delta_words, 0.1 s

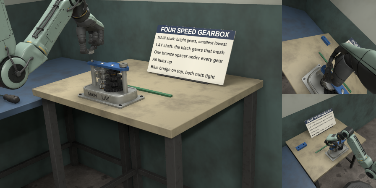R -215 329 1502, 0 100 0, 38 0 92, 12, tips 23 34 129, 24 76 131, 8 54 76, -14 52 68. Base. Camera 494, -2 32 95, 100 6 0

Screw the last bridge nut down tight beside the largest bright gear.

R right 2 down 12 near 1 tipaway 0 close 12t501513494i502485493m500499501r500500500 B500500500
